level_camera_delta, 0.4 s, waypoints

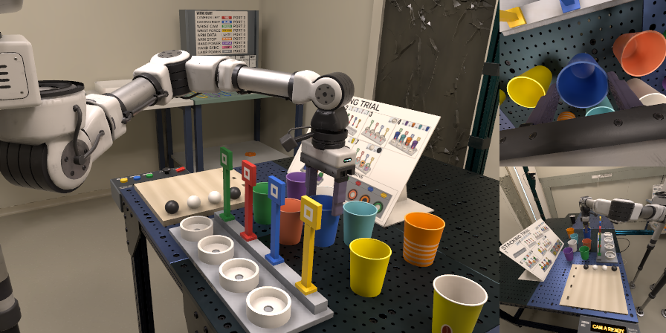R 152 353 756, 0 100 0, -50 0 87, 71. Base. Camera 492, 0 35 94, 100 -1 0

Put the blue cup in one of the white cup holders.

R442367531500502500498 B500500500
